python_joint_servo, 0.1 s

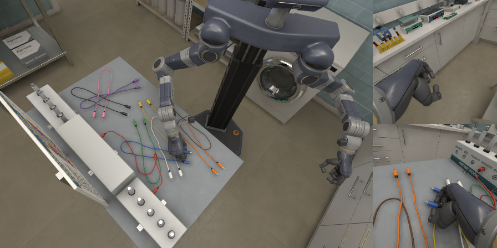R joints 88 45 -97 103 66 -56 7, 440 -208 -4, -9 41 -91, 98 20 0, 5, tips 18 32 106, 18 61 108, 6 43 74, -10 40 66, -21 39 59. L joints 101 63 -81 113 58 -65 51, 443 399 130, 24 -35 -91, -82 -57 0, 9, tips 17 -30 106, 18 -65 108, 7 -43 74, -10 -40 66, -21 -39 60. Torso joints 581. Base. Camera 817 -222 982, -48 -2 -88, -21 97 10
right.servo_j([1.543, 0.785, -1.689, 1.799, 1.148, -0.973, 0.115])
right.gripper.move(0.005)
right.move_thumb(0.018, 0.032, 0.106)
right.move_index(0.018, 0.061, 0.108)
right.move_middle(0.006, 0.043, 0.074)
right.move_ring(-0.010, 0.040, 0.066)
right.move_little(-0.021, 0.039, 0.059)
left.servo_j([1.756, 1.106, -1.414, 1.972, 1.021, -1.133, 0.890])
left.gripper.move(0.009)
left.move_thumb(0.017, -0.030, 0.106)
left.move_index(0.018, -0.065, 0.108)
left.move_middle(0.007, -0.043, 0.074)
left.move_ring(-0.010, -0.040, 0.066)
left.move_little(-0.021, -0.039, 0.060)
torso.move(0.581)
base.move(0.000, 0.000, 0.000)

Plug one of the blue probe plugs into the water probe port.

right.servo_j([1.542, 0.783, -1.691, 1.797, 1.147, -0.972, 0.114])
right.gripper.move(0.002)
right.move_thumb(0.017, 0.034, 0.106)
right.move_index(0.018, 0.056, 0.108)
right.move_middle(0.006, 0.044, 0.074)
right.move_ring(-0.010, 0.041, 0.066)
left.servo_j([1.755, 1.107, -1.414, 1.972, 1.020, -1.134, 0.891])
left.move_index(0.017, -0.064, 0.108)
